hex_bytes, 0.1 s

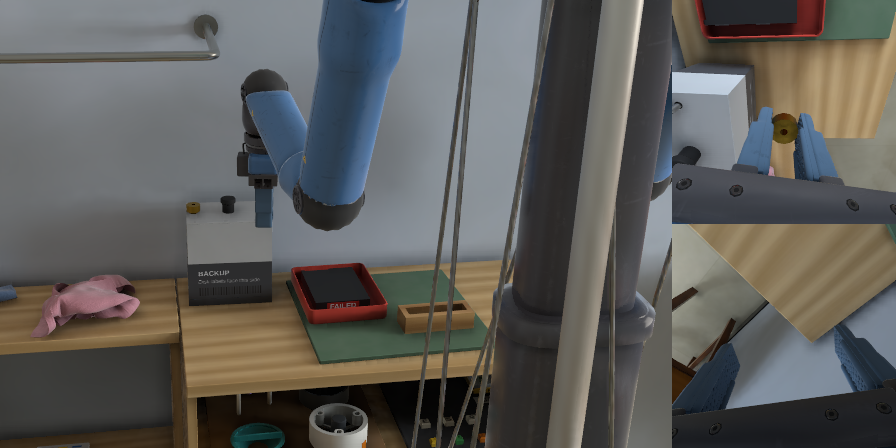R 461 608 1729, -1 99 11, -93 -4 37, 94. L -109 618 1578, 0 100 0, 1 0 -100, 24. Base. Camera 813, 1 37 93, 100 -3 0

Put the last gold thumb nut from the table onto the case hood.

8008008008008008000007FF6EF7AD7ED8045F0DFD800800800
